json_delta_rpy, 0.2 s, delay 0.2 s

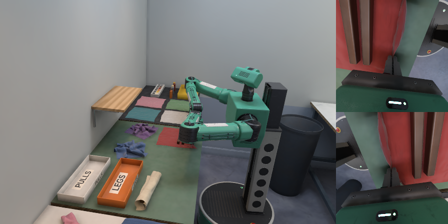R 369 -108 813, 0 0 -100, 99 -13 0, 2. L 388 37 813, 1 -1 -100, -99 13 -1, 2. Base. Camera 522 1705 1754, 3 -92 -39, -100 -5 5

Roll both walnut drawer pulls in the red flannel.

{"right": {"position": {"x": 2.8, "y": 0.3, "z": 10.0}, "rotation": {"roll": -0.1, "pitch": 1.7, "yaw": 0.0}, "grip": 0.03}, "left": {"position": {"x": 3.1, "y": -0.6, "z": 10.6}, "rotation": {"roll": 0.3, "pitch": 1.6, "yaw": -0.1}, "grip": 0.03}}
